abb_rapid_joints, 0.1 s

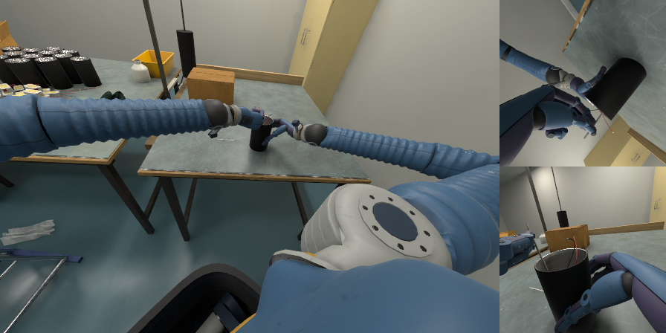R joints 100 123 -107 129 -142 11 -76, 471 -637 70, 64 52 -57, 70 -70 15, 92, tips 15 -15 141, 23 93 142, 6 90 142, -11 85 137. L joints 104 -10 -97 94 56 -9 -57, 498 -578 184, 49 -86 -15, 86 45 25, 0, tips 15 -33 144, 24 -47 142, 6 -45 142, -9 -33 66. Torso joints 223. Camera 120 -72 504, 41 -58 -70, -74 -66 12
T_ROB_R: MoveAbsJ [99.7,122.8,-106.9,129.0,-142.5,11.4,-76.2], vmax, fine, tool0;
T_ROB_R: g_MoveTo 92.0;
T_ROB_R: Set_thumb [14.6,-15.1,141.0];
T_ROB_R: Set_index [23.1,93.4,142.0];
T_ROB_R: Set_middle [6.4,90.2,141.9];
T_ROB_R: Set_ring [-10.8,85.0,137.5];
T_ROB_L: MoveAbsJ [103.8,-10.1,-97.4,93.7,55.8,-8.7,-57.3], vmax, fine, tool0;
T_ROB_L: g_MoveTo 0.0;
T_ROB_L: Set_thumb [15.0,-33.5,143.8];
T_ROB_L: Set_index [23.7,-46.5,141.6];
T_ROB_L: Set_middle [6.3,-45.3,142.4];
T_ROB_L: Set_ring [-8.7,-32.7,65.8];
Set_torso [222.8];

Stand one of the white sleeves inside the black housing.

T_ROB_R: g_MoveTo 77.1;
T_ROB_R: Set_thumb [14.9,-10.6,142.1];
T_ROB_R: Set_index [22.9,89.2,141.9];
T_ROB_R: Set_middle [6.4,89.4,141.9];
T_ROB_R: Set_ring [-10.8,84.8,137.5];
T_ROB_L: g_MoveTo 0.1;
T_ROB_L: Set_thumb [15.0,-31.5,143.8];
T_ROB_L: Set_index [23.7,-48.5,141.6];
T_ROB_L: Set_middle [6.3,-47.3,142.4];
T_ROB_L: Set_ring [-8.7,-32.7,65.9];
